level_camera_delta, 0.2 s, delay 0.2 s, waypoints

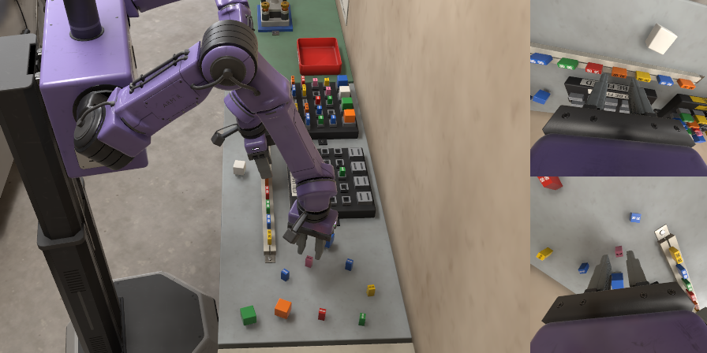R 93 1069 863, 0 100 0, -92 0 39, 30. L -6 1057 1116, 22 97 1, -3 0 100, 38. Base. Camera 1987, -1 70 72, 100 1 0

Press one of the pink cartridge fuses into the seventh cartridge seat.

R500501500500500500500 L499500500500500500499 B500500500
